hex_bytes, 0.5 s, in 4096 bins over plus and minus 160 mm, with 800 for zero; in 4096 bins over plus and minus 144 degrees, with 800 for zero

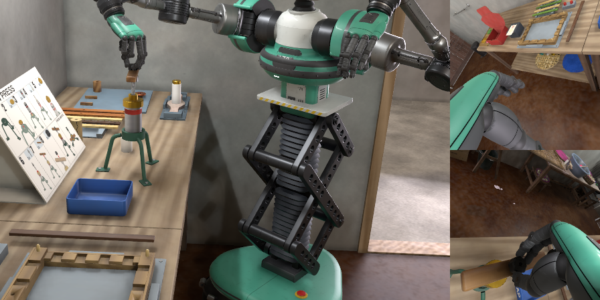R -240 342 1559, -1 100 0, 80 1 -60, 19, tips 14 26 124, 24 61 126, 6 59 125, -10 41 62, -21 39 56. L 323 274 1326, 0 100 0, 65 0 76, 96, tips 15 12 123, 21 -106 124, 4 -106 125, -13 -107 122, -28 -104 102. Base. Camera 1472, 2 35 94, 100 -5 0

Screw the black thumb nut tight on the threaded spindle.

7F67F27F97FD801AC4F7A7FE8317EF7FA7DA7EF7FC7EF7F88028047CC7FB7FC7E5800800800800800800000800800800800800800800800800800800800800800800800800800
